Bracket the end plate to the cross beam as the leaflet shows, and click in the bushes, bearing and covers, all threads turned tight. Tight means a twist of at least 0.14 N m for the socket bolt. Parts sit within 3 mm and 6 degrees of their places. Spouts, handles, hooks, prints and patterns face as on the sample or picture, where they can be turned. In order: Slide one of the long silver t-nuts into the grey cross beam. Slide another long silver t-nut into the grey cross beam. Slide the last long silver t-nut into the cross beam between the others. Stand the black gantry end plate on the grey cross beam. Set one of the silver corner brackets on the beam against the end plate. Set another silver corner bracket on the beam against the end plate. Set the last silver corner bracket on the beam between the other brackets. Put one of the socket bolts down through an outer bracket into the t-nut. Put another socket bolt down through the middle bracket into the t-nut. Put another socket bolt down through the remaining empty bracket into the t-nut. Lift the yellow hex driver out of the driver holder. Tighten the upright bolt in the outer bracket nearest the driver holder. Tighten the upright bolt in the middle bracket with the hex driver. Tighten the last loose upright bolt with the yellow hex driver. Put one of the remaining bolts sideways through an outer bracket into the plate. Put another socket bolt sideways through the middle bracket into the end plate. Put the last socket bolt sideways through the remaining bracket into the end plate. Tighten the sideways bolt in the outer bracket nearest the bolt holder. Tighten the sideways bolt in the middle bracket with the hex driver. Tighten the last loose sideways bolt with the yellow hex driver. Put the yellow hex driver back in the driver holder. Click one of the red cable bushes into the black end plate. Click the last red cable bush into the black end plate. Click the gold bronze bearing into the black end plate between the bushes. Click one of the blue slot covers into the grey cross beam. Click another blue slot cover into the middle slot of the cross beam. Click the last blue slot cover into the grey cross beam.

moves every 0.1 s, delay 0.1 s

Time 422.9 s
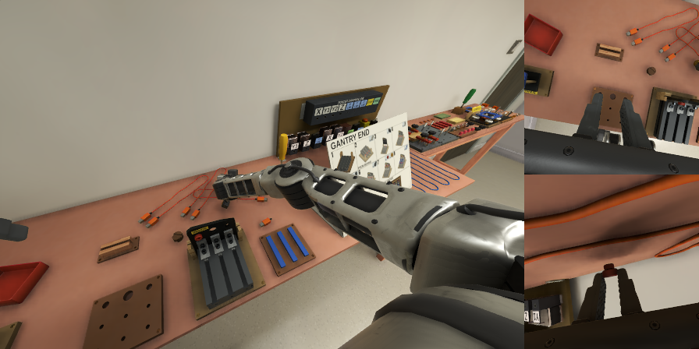C540 R475626399509550586400503509017e520562316 L407560285485593535592500540025e377509205

R503475477494484479500
R504475470493479473500
R505477466492475468500
R505478464492472467500
R505477463492471467500
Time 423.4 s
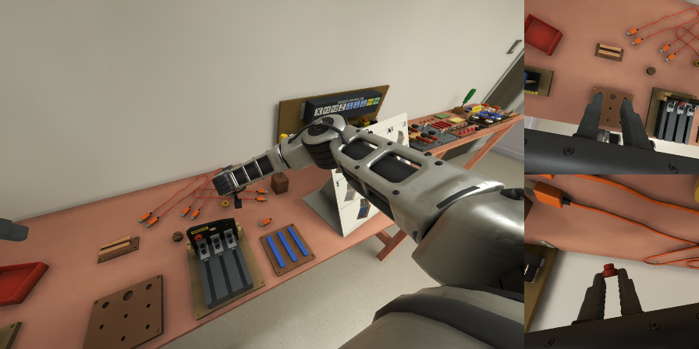C540 R477613384503557582416545471017e533544326 L407560285485593535592500540025e377509205

R504477463493471467500
R504477462494470468500
R504479460494469469500
R504481458494468469500e507470497
R503485452496467470500e509481498
